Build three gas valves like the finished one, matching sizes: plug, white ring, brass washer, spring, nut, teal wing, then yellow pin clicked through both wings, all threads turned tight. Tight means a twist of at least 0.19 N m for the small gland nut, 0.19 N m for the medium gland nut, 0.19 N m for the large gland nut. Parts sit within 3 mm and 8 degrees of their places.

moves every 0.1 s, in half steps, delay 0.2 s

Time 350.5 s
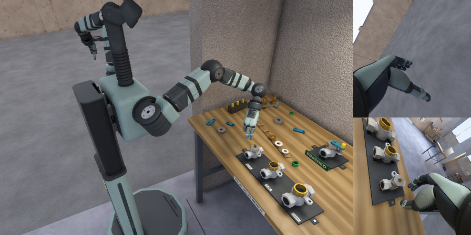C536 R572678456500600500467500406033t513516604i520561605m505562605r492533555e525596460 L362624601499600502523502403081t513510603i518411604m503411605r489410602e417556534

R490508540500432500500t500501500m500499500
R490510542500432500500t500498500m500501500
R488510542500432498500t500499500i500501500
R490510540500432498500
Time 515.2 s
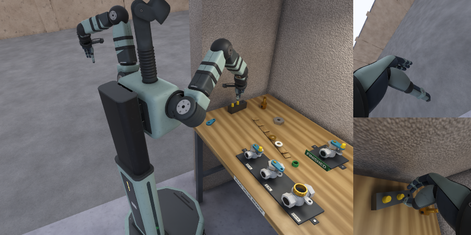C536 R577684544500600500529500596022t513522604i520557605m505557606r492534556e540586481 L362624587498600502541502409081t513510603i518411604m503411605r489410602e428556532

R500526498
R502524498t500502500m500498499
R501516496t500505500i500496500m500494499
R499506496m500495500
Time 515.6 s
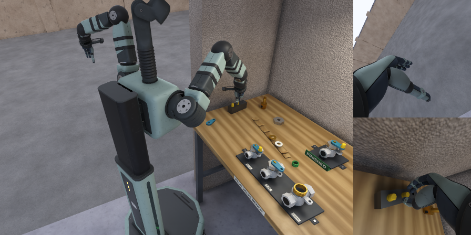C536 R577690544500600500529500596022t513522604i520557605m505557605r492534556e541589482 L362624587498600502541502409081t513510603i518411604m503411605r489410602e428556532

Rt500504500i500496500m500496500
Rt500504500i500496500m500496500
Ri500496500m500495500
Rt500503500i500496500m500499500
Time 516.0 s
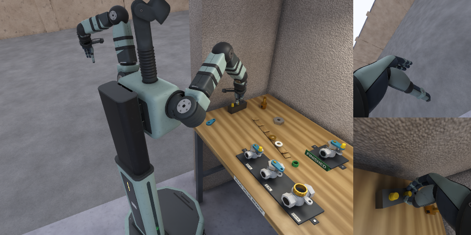C536 R577691544500600500530500596011t513528604i520552605m505551605r492534556e542590482 L362624587498600502541502409081t513510603i518411604m503411605r489410602e428556532

Rt500499500i500496500m500501500
Ri500496500
R500496498t500501500i501500500m500498500
R500490498t500507498i500498499m500496498r500500499
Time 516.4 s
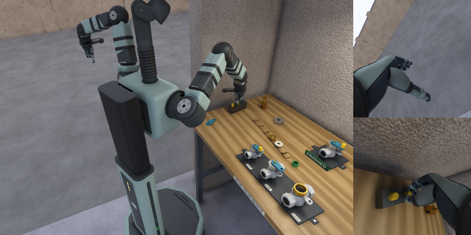C536 R577691544500600500530500596010t513527605i520549605m505551606r492534556e542590482 L362624587498600502541502409081t513510603i518411604m503411605r489410602e428556532

R499478496t500509497m500495498r500500497
R499466496t500507498i499498499
R500458498t500507498i499497499
R500458498t500508498m500495498r500500498
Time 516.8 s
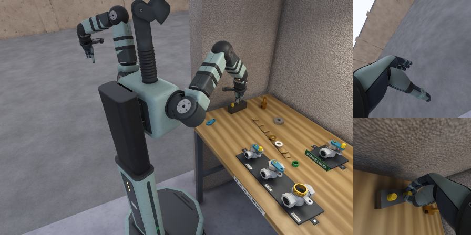C536 R577686543500600500530500596007t513529604i520549605m505550605r492534553e540587481 L362624587498600502541502409081t513510603i518411604m503411605r489410602e428556532

R500460498t500509498i499496499r500500498
R500464498t500509497r500500498
R499478496m499494498r500500498
Rt501510497r500500498
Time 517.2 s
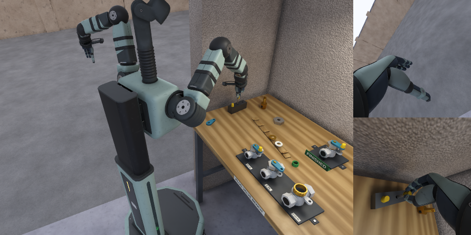C536 R577678544501600500529500596007t513530604i520548605m506550605r492534551e538583479 L362624587498600502541502409081t513510603i518411604m503411605r489410602e428556532

Ri499496498r500500498
Rr500501498
R499498492m500494497r500501498
R501492467500496500500
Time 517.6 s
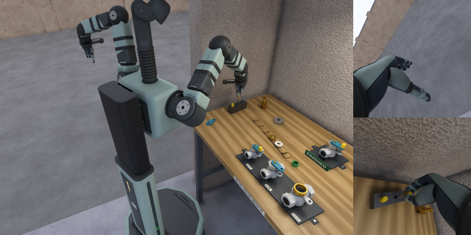C536 R577678543500600500529500596006t513530604i520548605m505550605r492534549e538582479 L362624587498600502541502409081t513510603i518411604m503411605r489410602e429556532

R506488436500492500500
R509482405500486500500t500510497r500501499
R512480383500484502500
R511480375500482502500t499511496r500501499
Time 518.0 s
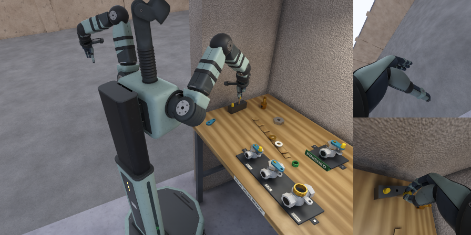C536 R578676532501600500524500597006t513530604i520548605m505550605r492535548e540577472 L362625587498600502541502409081t513510603i518411604m503411605r489410602e428556532

R511480375500482502500t500512495i499495498m500493497
R511480375500482500500
R511480375500482500500
R511480375500482502500t500512496
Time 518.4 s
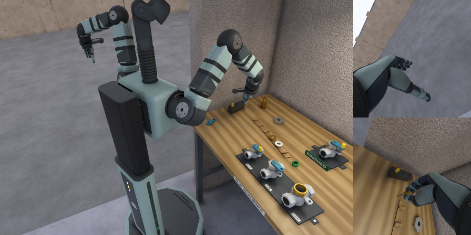C536 R581671502501600501510499600006t513530604i520548604m505550605r492536547e544570456 L362624587498600502541502409081t513510603i518411604m503411605r489410602e428556532

R511482375500482502500
R511482375500482500500
R511482375500482500500
R511482375500482500500
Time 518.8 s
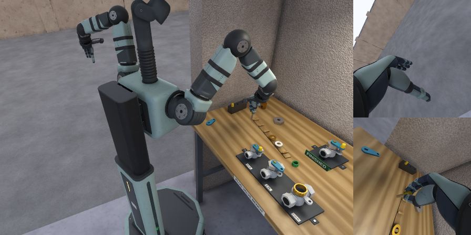C536 R584666476501600501497499600006t513530604i519548604m505550605r492536547e547567439 L362624587498600502541502409081t513510603i518411604m503411605r489410602e428556532

R513484374500482500500
R513484376500482500500e511510456
R513484376500482500500e517514467
R513486376500482500500e523520466
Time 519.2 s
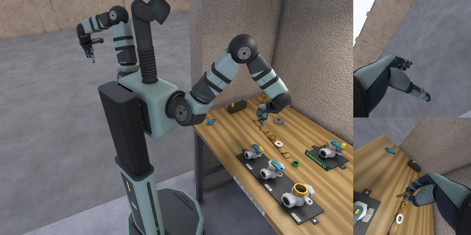C536 R587663449501600502483498599006t513530604i519548604m505550605r492536547e548567425 L362624586498600502541503409081t513510603i518411604m503411605r489410602e429556532

R511488377500482500500e520526448
R511490375500482500500
R511492377500484500500
R509496389500486500500
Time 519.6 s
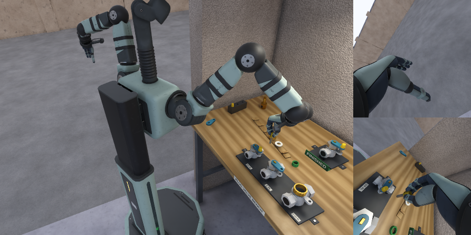C536 R590660426501600502472498596006t513530604i519548604m505550605r492536547e552573414 L362624587498600502541502409081t513510603i518411604m503411605r489410602e429556532

R508502408500486500500
R506512434498490500500
R503522457498494500500
R501524480500496500500
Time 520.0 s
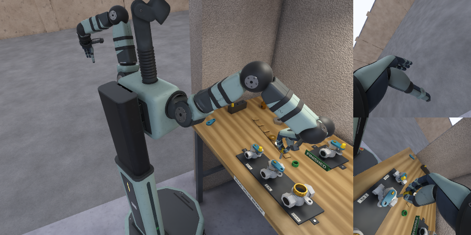C536 R592661406501600502463498593006t513530604i519548604m505550605r492536547e553581399 L362624586498600502541503409081t513510603i518411604m503411605r489410602e429556532

R499522492
R498514498
R498504500
Rt499512496i500496499
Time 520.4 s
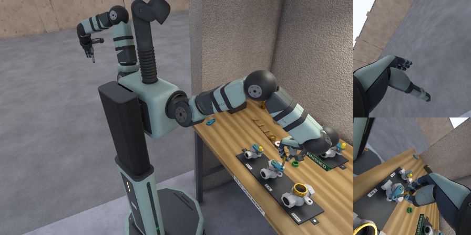C536 R592666403501600503461498592006t513530604i519548604m505550605r492536547e555584397 L363624586498600502541503409081t513510603i518411604m503411605r489410602e429556532

hold
hold
hold
hold
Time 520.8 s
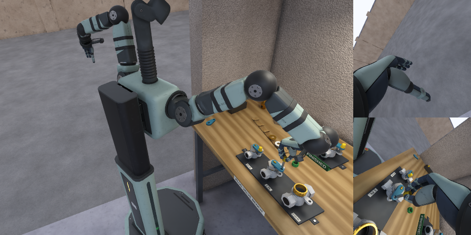C536 R592666403501600502461498592006t513530604i520548605m505550605r492536547e555584397 L362624586498600502541503409081t513510603i518411604m503411605r489410602e429556532

R496498503
hold
R496498503
hold
hold
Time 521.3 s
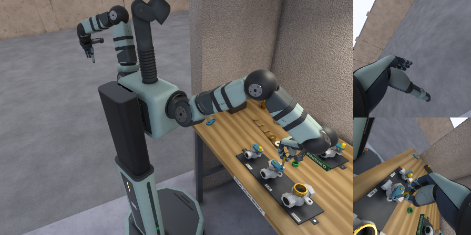C536 R592666404501600502461498592006t512530604i520548605m505550605r492536547e555584398 L362624586498600502541503409081t513510603i518411604m503411605r489410602e429556532

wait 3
R495498497
R495500493500500498500
R494502491499500496500
R495500493
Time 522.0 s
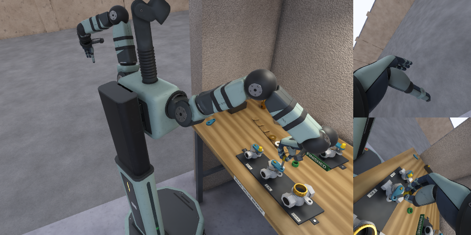C536 R592666403501600502461498592006t512530604i520548605m505550605r492536547e555584398 L363624586498600502541503409081t513510603i518411604m503411605r489410602e429556532

R495500495
Ri499497499m499492496
R498502500
R499504504
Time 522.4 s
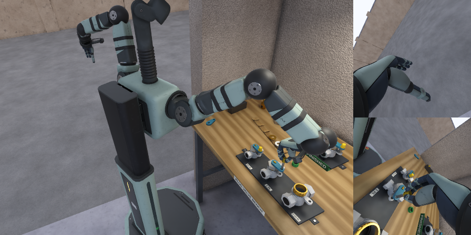C536 R591666402503600502461499592006t512530604i520548605m505550605r492536547e555583398 L362624586498600502541503409081t513510603i518411604m503411605r489410602e429556532

R499506504
R499506504
R498508500
R498508498
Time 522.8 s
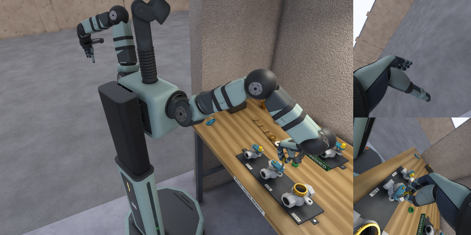C536 R592667403503600502461499592006t513531604i520548605m504550605r492536547e556584399 L362624586498600502541503409081t513510603i518411604m503411605r489410602e429556532

R498506498
hold
hold
hold
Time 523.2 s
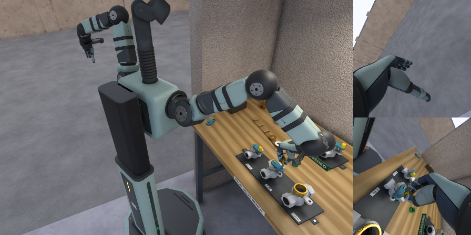C536 R592669402502600502461499592006t513531604i520548605m504550605r492536547e556585399 L363624586498600502541503409081t513510603i518411604m503411605r489410602e429556532

R498508498500500498500
R498518498
R496522499
R496522501
R498522500
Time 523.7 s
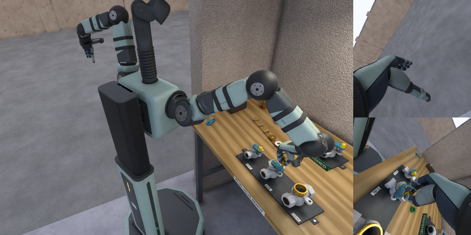C536 R591672402503600502461499592005t512531604i520548605m504550605r492536547e558586400 L362624586498600502541503409081t513510603i518411604m503411605r489410602e429556532

R498520498
R498522498
R500524498
R500524498
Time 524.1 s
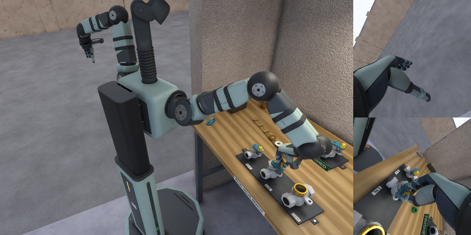C536 R591674403504600502461500592005t512531604i520547604m504550604r492536547e559587400 L362624587498600502541502409081t513510603i518411604m503411605r489410602e429556532

R500522498
hold
hold
hold
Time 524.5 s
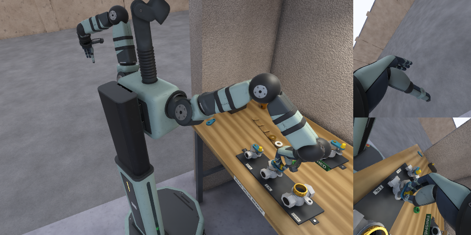C536 R591677403503600502461499592005t512531604i520547604m504550604r492536547e560589400 L362624586498600502541502409081t513510603i518411604m503411605r489410602e429556532

R498510498
R498514498
hold
hold
hold
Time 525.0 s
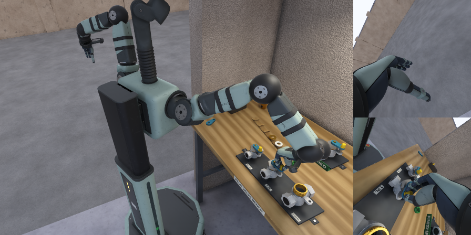C536 R591678403504600502461499592005t512531604i520547604m504550604r492536547e560589400 L362624587498600502541503409081t513510603i518411604m503411605r489410602e429556532

R500504498
R498500498
R498496498
R498492498
R498492500
Rt500509497m500494498
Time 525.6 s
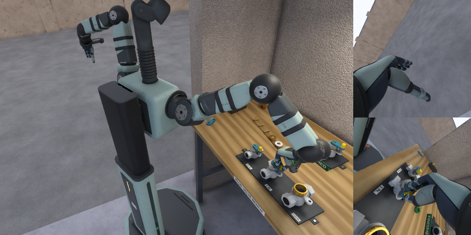C536 R591677402503600502461499592006t512531604i520548605m504550605r492536547e560589400 L363624586498600502541503409081t513510603i518411604m503411605r489410602e429557532

Rt500503499i500499499m500498499
Rt500499500i500501500m500500499
Rm500501500
Rt500499500i500501500
Ri500501500m500501500
